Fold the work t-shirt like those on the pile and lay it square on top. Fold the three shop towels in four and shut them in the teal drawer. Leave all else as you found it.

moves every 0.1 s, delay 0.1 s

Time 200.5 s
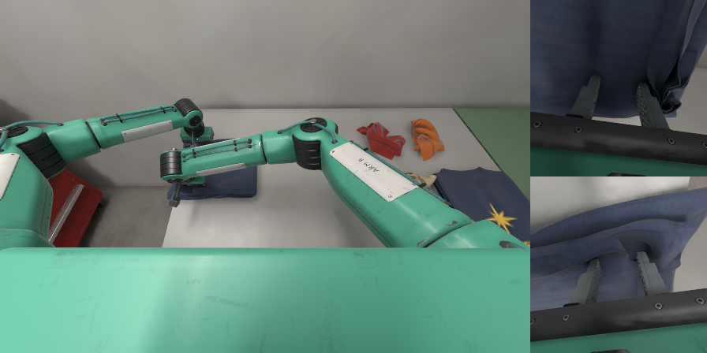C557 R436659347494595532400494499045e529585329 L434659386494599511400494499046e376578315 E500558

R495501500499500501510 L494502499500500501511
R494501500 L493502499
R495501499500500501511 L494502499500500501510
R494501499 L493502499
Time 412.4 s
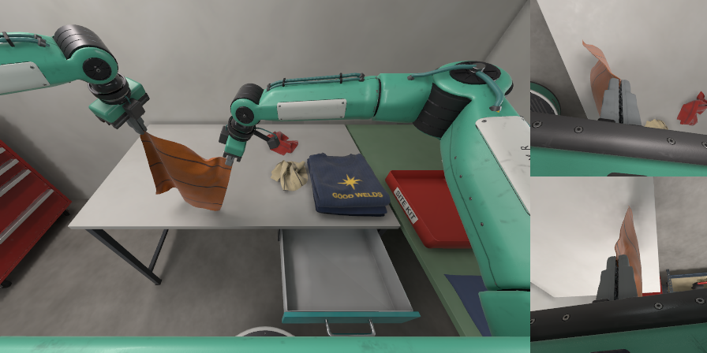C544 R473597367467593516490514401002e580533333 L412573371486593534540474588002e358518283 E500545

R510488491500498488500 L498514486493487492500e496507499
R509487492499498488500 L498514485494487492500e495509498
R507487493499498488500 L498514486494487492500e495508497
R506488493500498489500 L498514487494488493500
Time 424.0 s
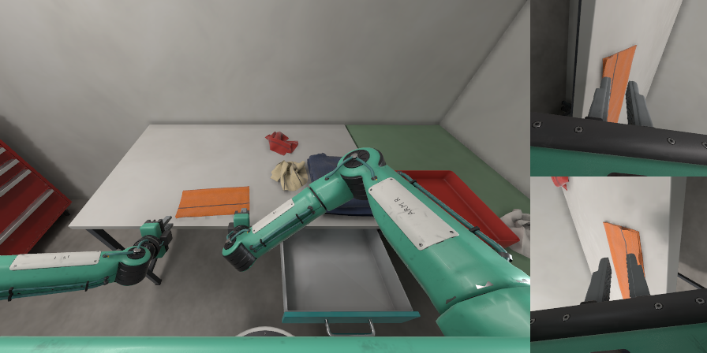C544 R481651358496546589500589454022e558578335 L413651349494546589497411546020e345574270 E500545

R494484502494510507504
R493483503493512508500e497500500
R491482504492513509503e496499500
R490482504492514510500e496500500
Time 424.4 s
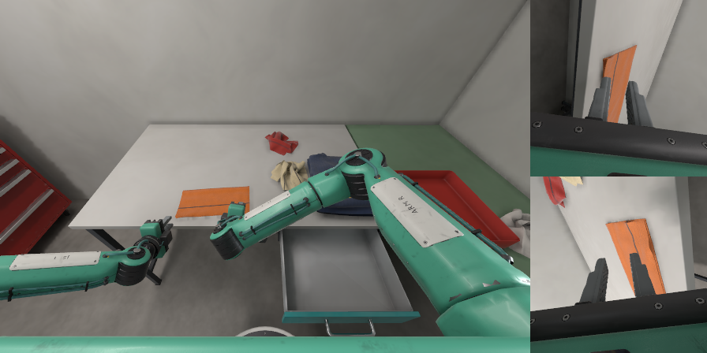C544 R478644359504555584483583447031e558578335 L413651349494546589497411546020e345574270 E500545

R491484504491514510504
R491487505491514510500
R490489506492514510504
R489492505492514510500
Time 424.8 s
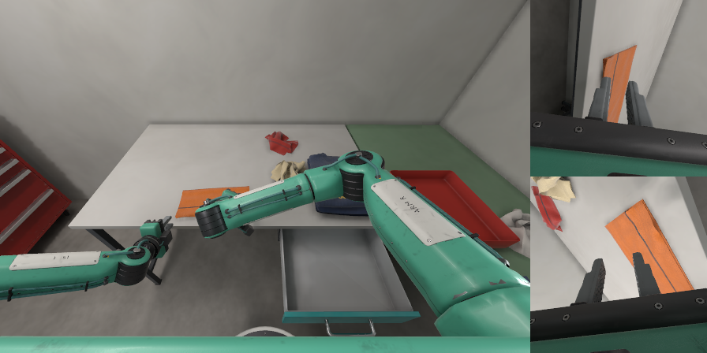C544 R473638362512566574460571442039e556579334 L413651349494546589497411546020e345574270 E500545

R489495505491514509503
R489498506492513509500
R488500507492513510500
R487501508492514510500
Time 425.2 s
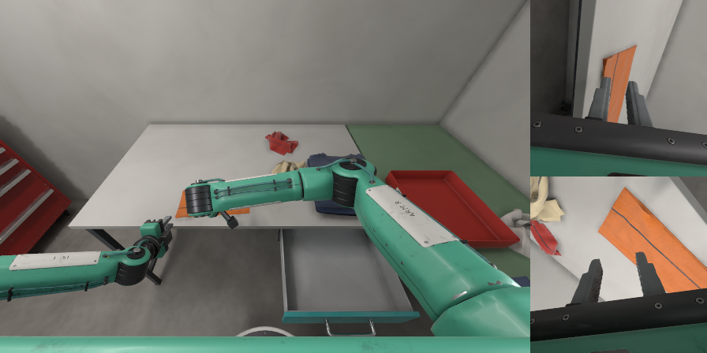C544 R468637364516577562439557445042e552583333 L413651349494546589497411546020e346574270 E500545

R487502509491514510504
R486504510492514510500
R486505512492513510503e483506495
R486506512492513510500e482505495
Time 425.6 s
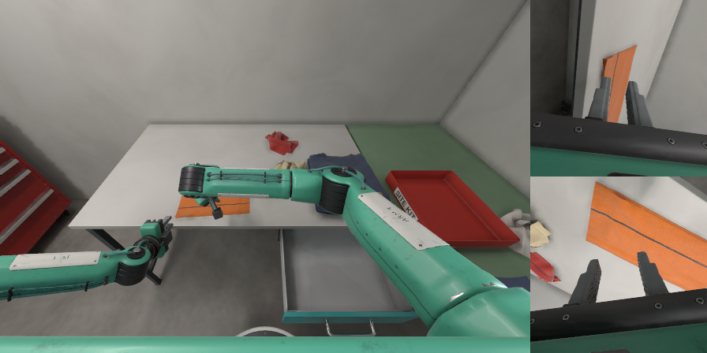C544 R462639369516586548421540453049e546587330 L413651349494546589497411546020e346574270 E500545

R485506513492514510500e481505494
R485508513491514510500 Le501499503
R486509512492514510504
R486511511492513510500
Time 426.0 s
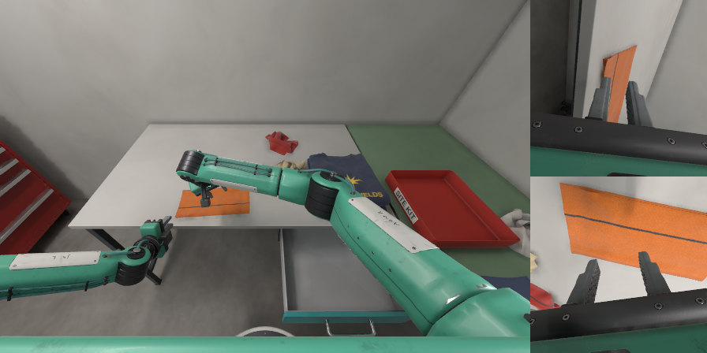C544 R455642375511594533408522467053e539589328 L413651349494546589497411546020e346574270 E500545

R487512510492513510503
R488513509492514510500
R489514508492513509500
R491521506495509507500
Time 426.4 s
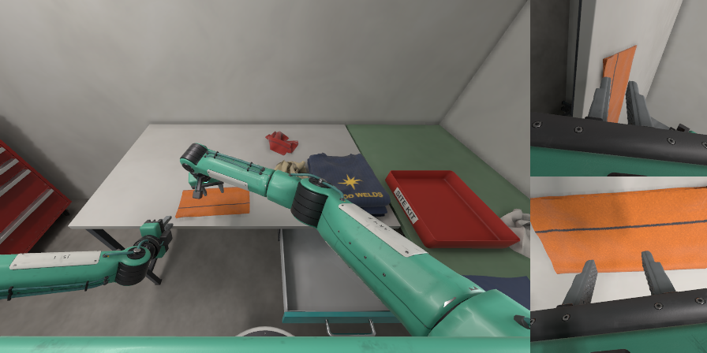C544 R449649380503598519401506485056e531592324 L413651349494546589497411546020e346574270 E500545

R493527504498504504500
R496526502
R498520502
R500511500
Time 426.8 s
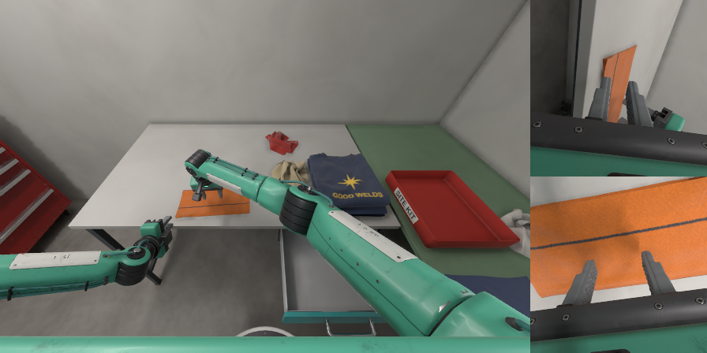C544 R446659382499599515400500491056e524594320 L413651349494546589497411546020e346574270 E500545

hold
hold
hold
R501499499500501500500
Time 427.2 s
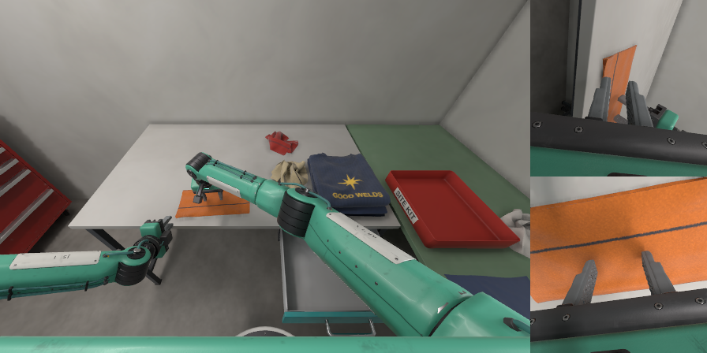C544 R446661382499599515400500491056e522595319 L413651349494546589497411546020e346574270 E500545

R501501499
R502504498
R504508498
R504509498e497499499
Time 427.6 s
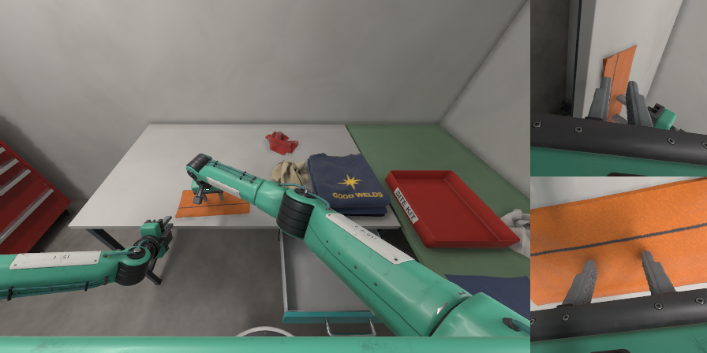C544 R447663382499599515400501492056e522595319 L413651349495546589497411546020e346574270 E500545

R502508498
R501504499
hold
R501503499
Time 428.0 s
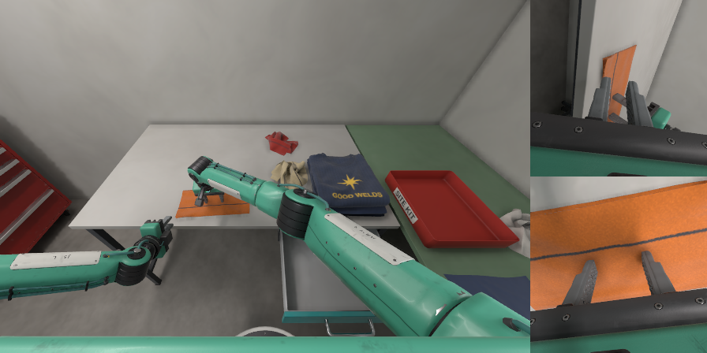C544 R447665382499599515400500492056e522595319 L413651349494546589497411546020e346574271 E500545

hold
hold
R502502498
hold
hold
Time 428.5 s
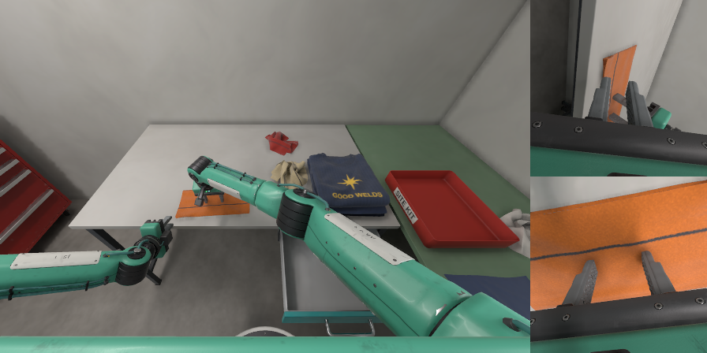C544 R447665382499599515400500492056e522595319 L413651349495546589497411546020e346574271 E500545

R502502499500500500492
hold
hold
hold
